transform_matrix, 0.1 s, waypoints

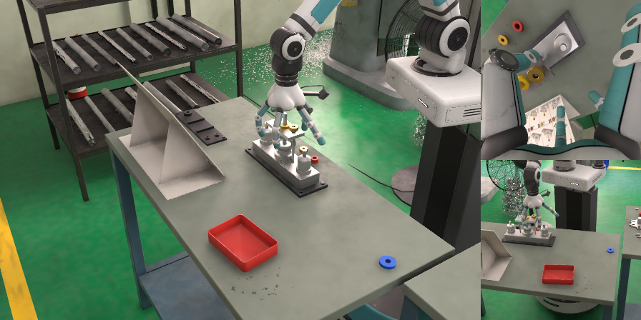R 550 101 168, 0 0 -100, 95 31 0, 110, tips 0 -64 146, 113 -37 129, 37 51 147, -37 50 147, -112 -37 129. Base. Camera 905 1274 857, -16 -83 -54, -98 21 -3
matrix: -0.313 0.950 0.003 0.550 0.950 0.313 -0.003 0.101 -0.004 0.001 -1.000 0.168; gripper: 0.110; thumb: 0.000 -0.064 0.146; index: 0.113 -0.037 0.129; middle: 0.037 0.051 0.147; ring: -0.037 0.050 0.147; little: -0.112 -0.037 0.129
base: 0.000 0.000 0.000

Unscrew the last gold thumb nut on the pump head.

matrix: -0.327 0.945 0.004 0.553 0.945 0.327 -0.001 0.073 -0.002 0.003 -1.000 0.166; gripper: 0.111; ring: -0.037 0.051 0.147; little: -0.113 -0.037 0.129
base: 0.000 0.001 0.001
